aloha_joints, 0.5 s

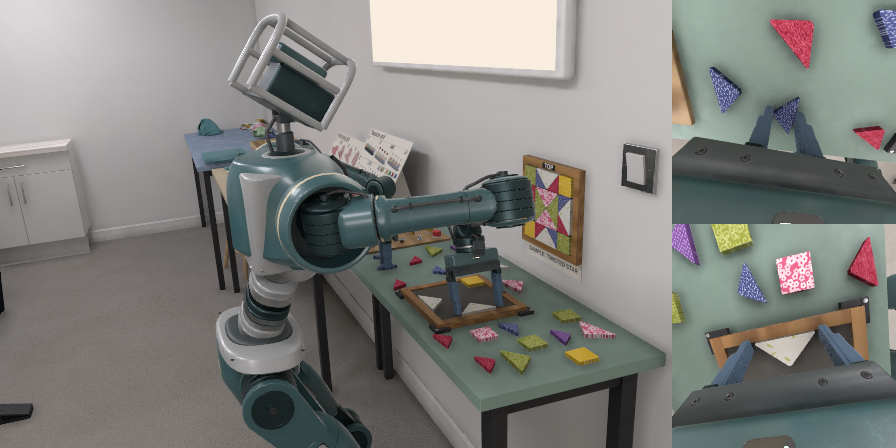R joints 96 22 -111 105 -92 87 -8, 405 -107 33, 0 -28 -96, -100 0 0, 91. L joints 87 72 -104 130 78 -77 55, 330 275 19, 0 0 -100, -8 -100 0, 29. Torso joints 383. Base. Camera -208 -1240 628, 25 92 -29, 96 -28 -8
[1.514, 1.256, -1.819, 2.269, 1.359, -1.348, 0.960, 0.27, 1.673, 0.380, -1.931, 1.825, -1.598, 1.516, -0.136, 0.83, 0.383, 0.000, 0.000, 0.000]

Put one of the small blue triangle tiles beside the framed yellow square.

[1.541, 1.260, -1.794, 2.283, 1.394, -1.390, 0.962, 0.16, 1.691, 0.387, -1.917, 1.833, -1.579, 1.532, -0.139, 0.50, 0.383, 0.000, 0.000, 0.000]
